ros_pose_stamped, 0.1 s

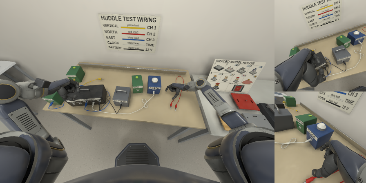R 518 -273 86, -17 35 -92, 90 43 0, 49, tips 15 3 124, 15 90 125, 6 44 74, -10 40 66, -22 39 59. L 373 297 308, 0 -34 -94, -100 0 0, 9, tips 18 -30 106, 18 -64 108, 6 -43 74, -10 -40 66, -22 -39 60. Base. Camera 106 -2 700, 58 -1 -81, -2 -100 0
right_pose: {position: {x: 0.5176, y: -0.2726, z: 0.0858}, orientation: {x: -0.523, y: -0.829, z: -0.105, w: 0.168}}
right_gripper: {position: 0.0486}
right_thumb: {thumb_x: 0.0151, thumb_y: 0.0032, thumb_z: 0.1243}
right_index: {index_x: 0.0153, index_y: 0.0899, index_z: 0.1249}
right_middle: {middle_x: 0.0058, middle_y: 0.0438, middle_z: 0.0739}
right_ring: {ring_x: -0.0100, ring_y: 0.0404, ring_z: 0.0661}
right_little: {little_x: -0.0216, little_y: 0.0393, little_z: 0.0591}
left_pose: {position: {x: 0.3732, y: 0.2973, z: 0.3076}, orientation: {x: 0.697, y: -0.696, z: 0.123, w: 0.123}}
left_gripper: {position: 0.0090}
left_thumb: {thumb_x: 0.0178, thumb_y: -0.0297, thumb_z: 0.1062}
left_index: {index_x: 0.0175, index_y: -0.0640, index_z: 0.1082}
left_middle: {middle_x: 0.0064, middle_y: -0.0433, middle_z: 0.0739}
left_ring: {ring_x: -0.0099, ring_y: -0.0404, ring_z: 0.0660}
left_little: {little_x: -0.0215, little_y: -0.0392, little_z: 0.0595}
base: {forward: 0.0000, left: 0.0000, turn_left: 0.000}

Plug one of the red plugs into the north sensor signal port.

right_pose: {position: {x: 0.5112, y: -0.2818, z: 0.0730}, orientation: {x: -0.407, y: -0.893, z: -0.079, w: 0.176}}
right_thumb: {thumb_x: 0.0152, thumb_y: 0.0031, thumb_z: 0.1243}
right_middle: {middle_x: 0.0058, middle_y: 0.0438, middle_z: 0.0740}
right_ring: {ring_x: -0.0101, ring_y: 0.0404, ring_z: 0.0662}
right_little: {little_x: -0.0214, little_y: 0.0393, little_z: 0.0592}
left_pose: {position: {x: 0.3731, y: 0.2974, z: 0.3077}, orientation: {x: 0.697, y: -0.696, z: 0.123, w: 0.123}}
left_index: {index_x: 0.0174, index_y: -0.0637, index_z: 0.1081}
left_middle: {middle_x: 0.0064, middle_y: -0.0438, middle_z: 0.0735}
left_ring: {ring_x: -0.0099, ring_y: -0.0400, ring_z: 0.0659}
left_little: {little_x: -0.0212, little_y: -0.0388, little_z: 0.0589}
base: {forward: 0.0001, left: 0.0000, turn_left: 0.000}
